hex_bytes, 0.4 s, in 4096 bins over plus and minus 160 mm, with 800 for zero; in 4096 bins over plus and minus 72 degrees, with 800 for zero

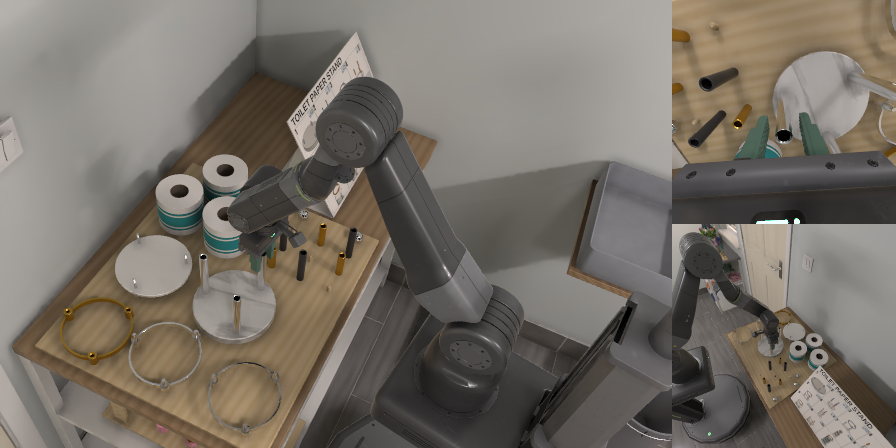R -25 1184 874, -1 100 0, -54 0 -84, 36. Base. Camera 2066, 9 76 64, 99 -11 0

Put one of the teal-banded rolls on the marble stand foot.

7E88055AA800800800AC1800800800
